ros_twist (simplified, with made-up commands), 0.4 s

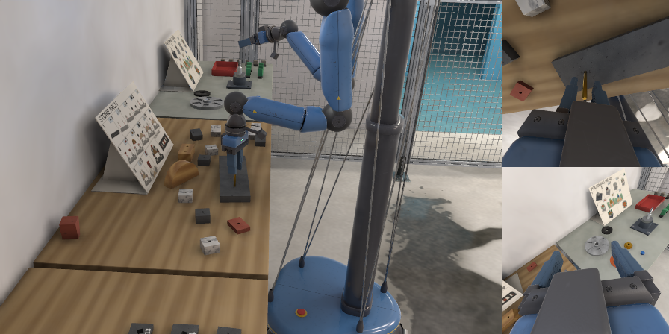R 508 -392 367, 86 -34 -37, -37 -93 0, 94. L 327 293 95, 0 0 -100, -15 -99 0, 30. Base. Camera -150 1674 796, 26 -86 -43, -95 -31 3

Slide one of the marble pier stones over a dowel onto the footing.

right_twist: {linear: {x: 0.000, y: 0.000, z: 0.000}, angular: {x: 0.00, y: 0.00, z: 0.00}}
right_gripper: {position: 0.094}
left_twist: {linear: {x: -0.002, y: 0.002, z: 0.034}, angular: {x: 0.00, y: 0.00, z: 0.00}}
left_gripper: {position: 0.030}
cmd_vel: {linear: {x: 0.000, y: 0.000}, angular: {z: 0.000}}
